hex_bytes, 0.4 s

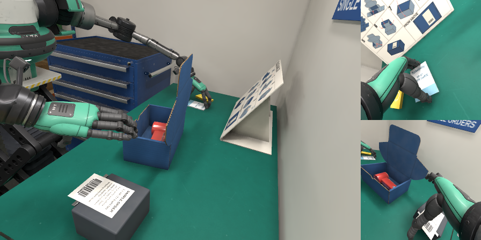R -156 279 394, 25 90 37, 95 -31 11, 96, tips 15 -35 107, 21 128 108, 4 129 109, -12 129 105, -30 124 84. L 122 431 978, 0 100 -2, -90 1 43, 96, tips 13 8 124, 21 -106 124, 4 -108 124, -12 -108 121, -28 -105 102. Base. Camera 1244, 4 48 88, 100 -9 0

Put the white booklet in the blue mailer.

8008008008008008000008008008008008008008008008008008008008008008009C7A8A8008098127E02957FE83D8057FD7FF7FB7FA82381180187F80080185D833800800800
